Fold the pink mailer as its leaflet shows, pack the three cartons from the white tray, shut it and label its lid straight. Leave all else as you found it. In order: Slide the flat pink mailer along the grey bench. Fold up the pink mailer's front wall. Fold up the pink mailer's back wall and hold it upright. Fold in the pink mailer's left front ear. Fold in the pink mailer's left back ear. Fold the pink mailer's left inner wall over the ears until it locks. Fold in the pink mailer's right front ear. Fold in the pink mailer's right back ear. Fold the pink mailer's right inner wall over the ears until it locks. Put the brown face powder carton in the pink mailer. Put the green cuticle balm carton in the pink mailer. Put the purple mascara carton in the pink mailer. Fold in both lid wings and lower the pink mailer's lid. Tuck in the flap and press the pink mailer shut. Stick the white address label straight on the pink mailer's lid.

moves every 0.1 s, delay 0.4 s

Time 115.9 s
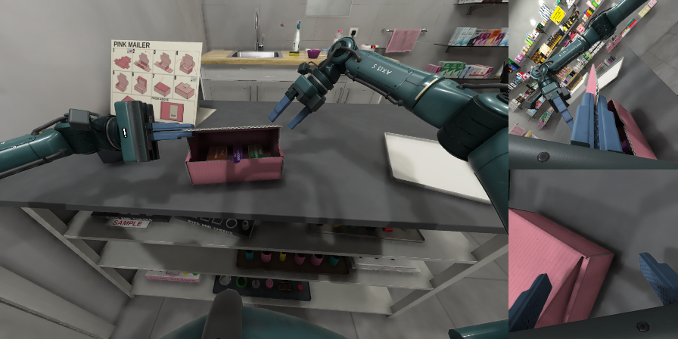C539 R520566380438579500564550559100e585535313 L470546334600496501504588452002e376546269

R454502496 L500501498503500501500
R454502495e471496506 L500501498503500501500e499497499
R454502495e469496505 L500501498503500500500e500497499
R458502495e469498505 L500502499505500500500
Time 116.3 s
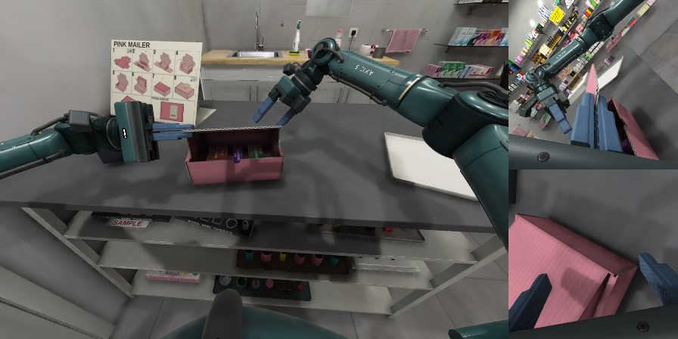C539 R505566378439579500564550559100e576535316 L470546333600496501504589455002e376546269

R474502494e485501502 L500505498513500501500
R492503493500500501500e501501501 L500509497522501502500
L500509498523500503500
R501501498 L500508499521500502500
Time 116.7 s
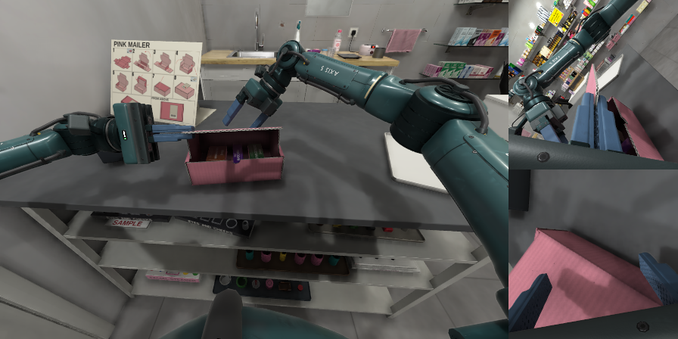C539 R485567376439579500563550559100e563534318 L470546333600497501504591459002e376545268

L500507500520500502500
R500500499 L500508500520500502500
R501500499 L500509501525500502500
L500511502530500503500
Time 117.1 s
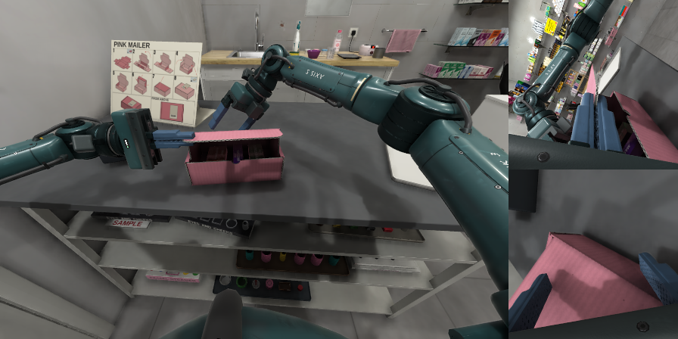C539 R480568374438578500563550559100e563534318 L470550332600499500501599486002e375548268

L500512504533500503500
L499512506533500503500
L499511507533500503500e502506502
L499510508533500503500
